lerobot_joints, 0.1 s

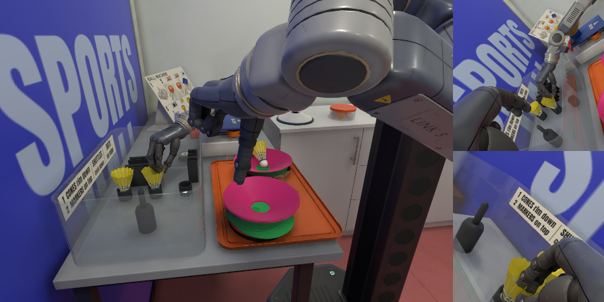R joints 43 41 -84 74 62 -22 -18, 590 -49 83, 27 32 -91, 74 53 41, 2, tips 15 38 125, 24 53 126, 6 56 125, -10 41 63, -21 39 57. L joints 81 51 -57 94 103 -92 -65, 427 297 282, 22 -31 -93, -31 88 -37, 92, tips 15 7 124, 23 -98 126, 6 -101 125, -10 -40 66, -21 -39 59. Torso joints 689. Base. Camera 450 653 435, -7 -91 -40, -100 9 -3
{"right_j1.pos": 42.7, "right_j2.pos": 41.3, "right_j3.pos": -84.0, "right_j4.pos": 73.8, "right_j5.pos": 62.5, "right_j6.pos": -22.1, "right_j7.pos": -17.7, "right_grip.pos": 2, "right_thumb_x.pos": 15.0, "right_thumb_y.pos": 37.5, "right_thumb_z.pos": 124.6, "right_index_x.pos": 23.7, "right_index_y.pos": 52.8, "right_index_z.pos": 125.9, "right_middle_x.pos": 6.2, "right_middle_y.pos": 56.5, "right_middle_z.pos": 125.5, "right_ring_x.pos": -9.6, "right_ring_y.pos": 41.0, "right_ring_z.pos": 63.2, "right_little_x.pos": -21.2, "right_little_y.pos": 39.1, "right_little_z.pos": 56.9, "left_j1.pos": 80.7, "left_j2.pos": 50.7, "left_j3.pos": -56.6, "left_j4.pos": 94.3, "left_j5.pos": 102.7, "left_j6.pos": -92.4, "left_j7.pos": -65.0, "left_grip.pos": 96, "left_thumb_x.pos": 15.2, "left_thumb_y.pos": 7.3, "left_thumb_z.pos": 124.1, "left_index_x.pos": 23.2, "left_index_y.pos": -97.9, "left_index_z.pos": 125.6, "left_middle_x.pos": 6.1, "left_middle_y.pos": -101.3, "left_middle_z.pos": 125.3, "left_ring_x.pos": -10.1, "left_ring_y.pos": -39.8, "left_ring_z.pos": 66.4, "left_little_x.pos": -21.3, "left_little_y.pos": -39.4, "left_little_z.pos": 59.2, "t1.pos": 689.3, "forward.pos": 0.0, "left.pos": 0.0, "turn_left.pos": 0.0}

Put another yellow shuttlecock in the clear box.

{"right_j1.pos": 42.8, "right_j2.pos": 41.3, "right_j3.pos": -84.0, "right_j4.pos": 73.8, "right_j5.pos": 62.4, "right_j6.pos": -22.1, "right_j7.pos": -17.7, "right_grip.pos": 6, "right_thumb_x.pos": 15.0, "right_thumb_y.pos": 35.0, "right_thumb_z.pos": 124.5, "right_index_x.pos": 23.7, "right_index_y.pos": 54.7, "right_index_z.pos": 125.8, "right_middle_x.pos": 6.2, "right_middle_y.pos": 59.0, "right_middle_z.pos": 125.5, "right_ring_x.pos": -9.6, "right_ring_y.pos": 41.1, "right_ring_z.pos": 63.1, "right_little_x.pos": -21.1, "right_little_y.pos": 39.1, "right_little_z.pos": 56.8, "left_j1.pos": 80.7, "left_j2.pos": 50.7, "left_j3.pos": -56.6, "left_j4.pos": 94.3, "left_j5.pos": 102.7, "left_j6.pos": -92.4, "left_j7.pos": -65.0, "left_grip.pos": 73, "left_thumb_x.pos": 15.2, "left_thumb_y.pos": -5.1, "left_thumb_z.pos": 124.4, "left_index_x.pos": 24.2, "left_index_y.pos": -86.3, "left_index_z.pos": 125.3, "left_middle_x.pos": 6.1, "left_middle_y.pos": -89.4, "left_middle_z.pos": 125.3, "left_ring_x.pos": -10.1, "left_ring_y.pos": -39.8, "left_ring_z.pos": 66.7, "left_little_x.pos": -21.0, "left_little_y.pos": -39.5, "left_little_z.pos": 59.3, "t1.pos": 689.3, "forward.pos": 0.0, "left.pos": 0.0, "turn_left.pos": 0.0}
